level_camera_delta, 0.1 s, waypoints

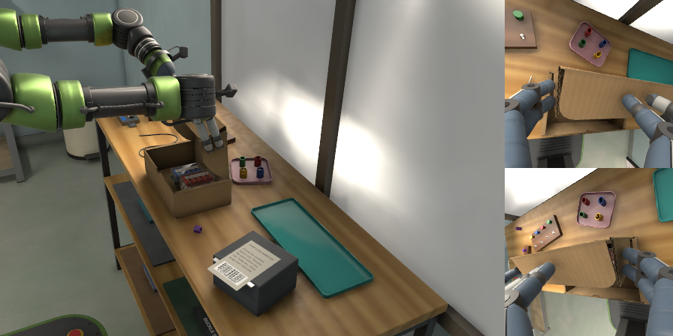R -86 491 992, 14 83 55, 35 48 -81, 85, tips 0 -52 145, 12 50 147, -12 50 146. L -149 494 1107, 50 86 -9, 45 -34 -82, 85, tips 0 52 145, 12 -50 147, -12 -50 147. Base. Camera 682, 2 51 86, 100 -3 0

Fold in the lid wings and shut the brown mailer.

R513495497510523518498t500500501i500500500m500497500 L500502499501500501499t500499500i500500500m500501500 B500500500
